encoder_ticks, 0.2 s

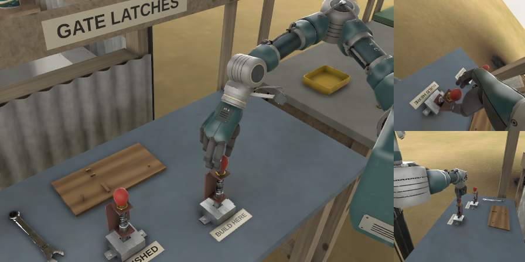R joints 108 40 -107 117 113 -44 -21, 419 32 196, 0 0 -100, 2 100 0, 45, tips 15 17 125, 24 77 126, 7 77 125, -10 40 66, -21 39 59. Torso joints 721. Base. Camera 102 683 837, 41 -68 -61, -84 -55 5
3274,2498,829,3374,3330,1551,1804,45,15,17,125,24,77,126,7,77,125,-10,40,66,-21,39,59,721,0,0,2048

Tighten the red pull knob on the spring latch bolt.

3140,2461,976,3264,3439,1343,1465,45,14,16,125,24,77,126,7,77,125,-10,40,65,-20,38,59,722,0,0,2048
